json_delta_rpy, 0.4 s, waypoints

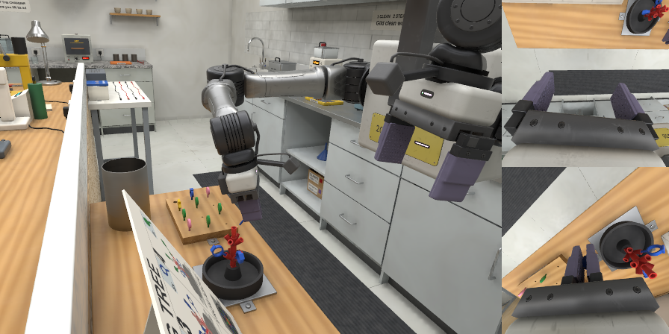R 461 -5 955, -22 11 -97, 44 90 0, 8. L 388 296 1159, 16 -7 -99, -16 -99 4, 94. Camera 728 566 1306, -39 -85 -37, -92 40 4

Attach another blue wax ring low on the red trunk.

{"right": {"position": {"x": 10.5, "y": 63.5, "z": -6.1}, "rotation": {"roll": -5.8, "pitch": -11.2, "yaw": 25.9}, "grip": 0.06}, "left": {"position": {"x": -0.6, "y": 0.0, "z": 0.5}}}
